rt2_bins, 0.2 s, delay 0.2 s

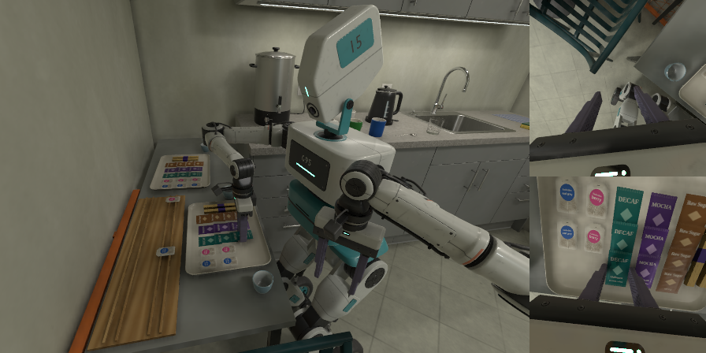R 332 -76 22, 0 0 -100, -25 -97 0, 46. L 264 308 167, 0 0 -100, 51 -86 0, 70. Base. Camera 616 592 650, -42 -77 -48, -89 46 5

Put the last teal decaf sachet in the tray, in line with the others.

0 128 128 128 128 128 128 133 128 128 128 128 128 128 115 128 128 128
